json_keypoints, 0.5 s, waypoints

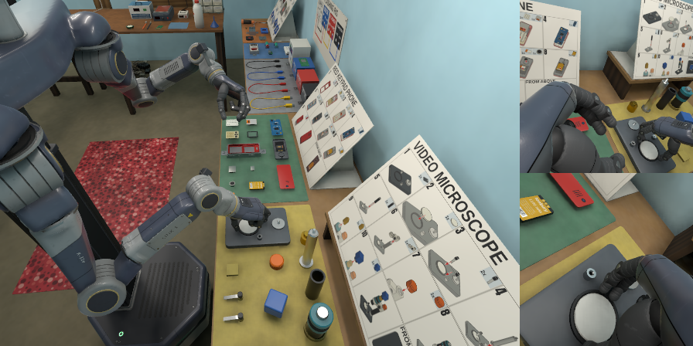R 465 -76 35, 1 0 -100, 94 35 1, 56, tips 15 9 124, 24 81 125, 6 79 124, -10 41 61, -21 40 55. L 424 172 248, -10 -81 -57, -99 12 -1, 30, tips 15 -24 124, 24 -69 126, 6 -69 125, -10 -40 66, -22 -39 60. Base. Camera 461 -567 739, 5 70 -71, 100 -6 1
{"right": {"points": [463.7, -76.2, 154.7, 429.2, -89.3, 34.3, 500.5, -62.7, 35.0], "thumb": [15.1, 8.8, 124.3], "index": [23.6, 80.9, 125.3], "middle": [6.2, 78.8, 123.8], "ring": [-9.6, 40.7, 61.1], "little": [-21.2, 40.2, 54.9]}, "left": {"points": [435.9, 269.1, 317.2, 399.5, 174.6, 248.1, 448.8, 168.5, 248.3], "thumb": [15.1, -24.4, 124.5], "index": [23.6, -69.5, 125.6], "middle": [6.0, -68.7, 125.3], "ring": [-9.6, -40.4, 66.3], "little": [-21.5, -39.0, 60.1]}, "base": [0.0, 0.0, 0.000]}

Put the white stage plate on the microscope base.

{"right": {"points": [464.1, -76.1, 153.2, 424.0, -91.0, 33.0, 505.2, -60.8, 33.4], "thumb": [15.2, 6.8, 124.3], "index": [23.6, 86.9, 125.3], "middle": [6.3, 87.2, 125.4], "ring": [-9.5, 40.3, 65.6], "little": [-21.2, 40.2, 58.2]}, "left": {"points": [436.8, 269.3, 317.7, 400.3, 174.9, 248.6, 449.9, 168.7, 248.9], "thumb": [15.2, -24.3, 124.5], "index": [23.8, -69.1, 125.7], "middle": [6.0, -69.5, 125.4], "ring": [-9.7, -39.8, 66.3], "little": [-20.6, -38.8, 59.6]}, "base": [0.2, -0.2, 0.001]}
